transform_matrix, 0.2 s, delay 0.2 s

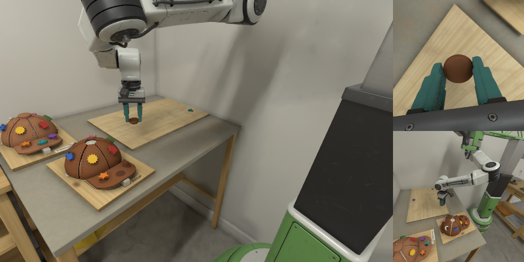R 580 249 962, 1 0 -100, 41 91 0, 38. Base. Camera -128 496 1304, 69 -56 -47, -59 -80 8
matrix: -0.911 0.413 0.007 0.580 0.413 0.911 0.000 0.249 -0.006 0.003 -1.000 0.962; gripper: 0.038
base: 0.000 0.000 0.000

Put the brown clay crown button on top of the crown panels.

matrix: -0.923 0.385 0.003 0.537 0.385 0.923 0.007 0.340 0.000 0.008 -1.000 0.992; gripper: 0.000
